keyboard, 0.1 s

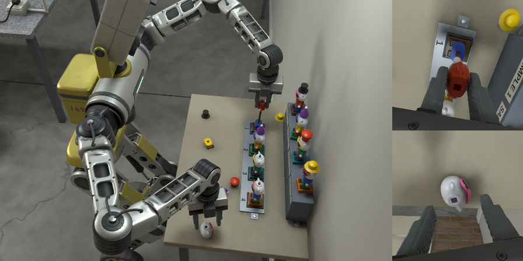R 35 1048 540, 3 98 -19, 98 0 18, 56. L 233 964 956, 0 100 0, 99 0 -12, 25. Base. Camera 1110, 0 76 65, 100 0 0

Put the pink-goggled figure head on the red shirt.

R> f8 L> f4 x6
